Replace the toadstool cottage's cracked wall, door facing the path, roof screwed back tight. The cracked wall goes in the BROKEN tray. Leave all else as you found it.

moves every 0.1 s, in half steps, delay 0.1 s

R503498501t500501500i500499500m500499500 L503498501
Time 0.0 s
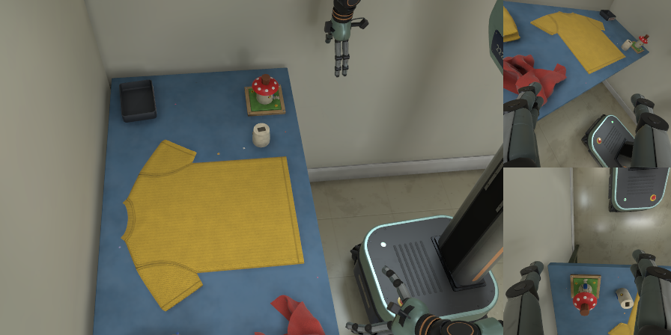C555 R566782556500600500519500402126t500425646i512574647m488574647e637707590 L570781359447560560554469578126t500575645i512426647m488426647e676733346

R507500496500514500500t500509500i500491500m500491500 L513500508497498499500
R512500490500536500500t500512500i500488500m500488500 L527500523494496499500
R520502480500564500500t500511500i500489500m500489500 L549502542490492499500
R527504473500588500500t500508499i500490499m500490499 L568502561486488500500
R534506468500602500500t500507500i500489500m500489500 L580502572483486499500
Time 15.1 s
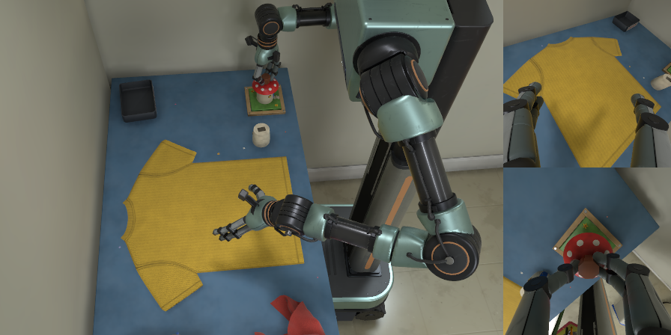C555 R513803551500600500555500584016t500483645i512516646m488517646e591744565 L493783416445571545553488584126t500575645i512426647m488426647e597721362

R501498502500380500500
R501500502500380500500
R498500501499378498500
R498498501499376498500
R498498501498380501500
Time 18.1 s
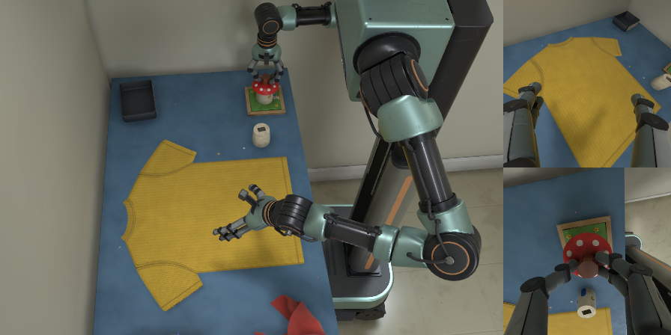C555 R513802551500600500600500499026t500478646i512521646m488521646e591744566 L493783416445571545553488584126t500575645i512426647m488426647e597721362

R500498500501532502500i500501500m500501500
R500498500501578502500
R502500499500610500500i500501500
R502500499500616500500
R500500500500618500500i500501500
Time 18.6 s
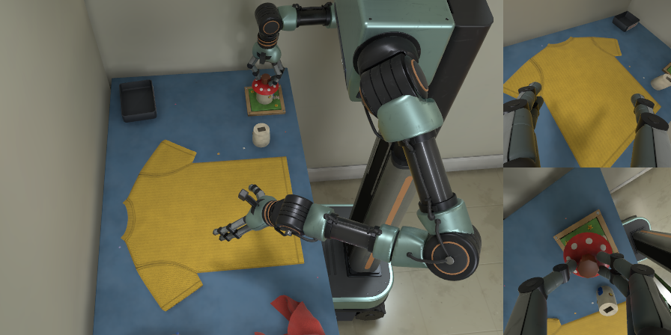C555 R513802551500600500590500456029t500476646i512522646m488523647e591744566 L493783416445571545553488584126t500575645i512426647m488426647e597721362

R501498502500618500500
R501498502500618500500
R501498502500620500500
R500500500500620500500
R500500500500620500500
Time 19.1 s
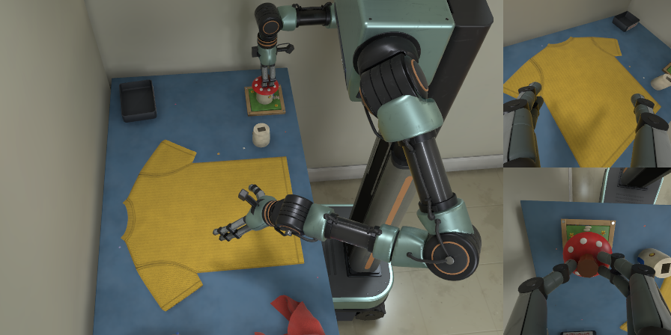C555 R513802551500600500508500400030t500476646i512523646m488523647e591744566 L493783417445571545553488584126t500575645i512426647m488426647e597721362

R500500500500618500500
R501498502500620500500
R501498502500616500500
R503498501501616502500
R502500499501620502500
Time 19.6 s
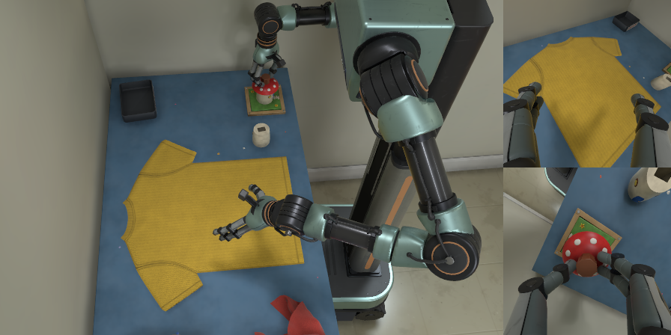C555 R513802551501600500418500443030t500476646i512523646m488523647e591744566 L493783416445571545553488584126t500575645i512426647m488426647e597721362

R502500499500618500500
R500500500500618500500
R501498502500620500500
R501498502500618500500
R501498502500618500500
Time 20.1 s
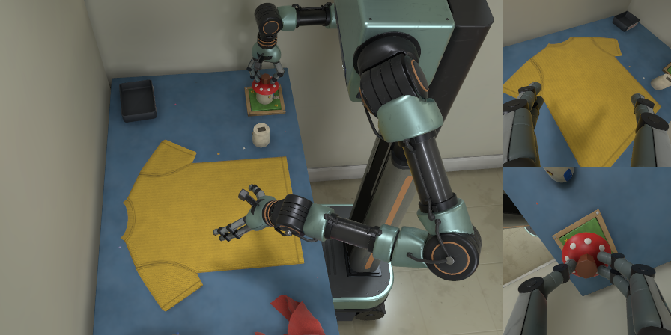C555 R513802551500600500409500543030t500476646i512523646m488523647e591744566 L493783416445571545553488584126t500575645i512426647m488426647e597721362

R500500500500618500500
R500500500501616502500
R500500500501620502500
R503498501500620500500
R503498501500620500500
